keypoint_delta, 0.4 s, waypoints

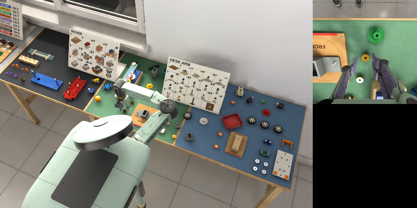R -271 1626 1110, 0 100 0, -91 0 41, 40. Base. Camera 1669, -3 82 57, 100 3 0

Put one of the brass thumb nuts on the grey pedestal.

R498522500500500502500500502 B500500500
